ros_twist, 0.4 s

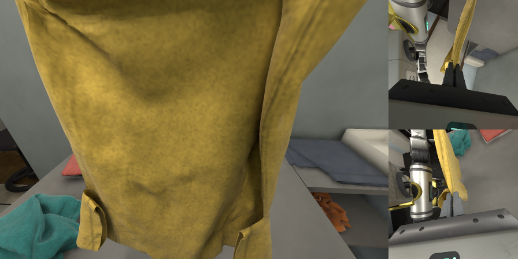R 305 -26 1262, -22 46 -86, 97 19 -15, 4. L 263 185 1258, 5 -75 -66, 97 19 -15, 3. Base. Head 14 29. Camera 128 23 1206, 85 22 -48, 25 -97 0

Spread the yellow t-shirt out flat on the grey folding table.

right_twist: {linear: {x: 0.012, y: 0.002, z: -0.112}, angular: {x: -0.04, y: 0.18, z: 0.00}}
right_gripper: {position: 0.006}
left_twist: {linear: {x: 0.013, y: 0.001, z: -0.111}, angular: {x: 0.02, y: 0.21, z: -0.02}}
left_gripper: {position: 0.000}
cmd_vel: {linear: {x: 0.000, y: 0.000}, angular: {z: 0.000}}
head: {pan: 0.00, tilt: 0.00}
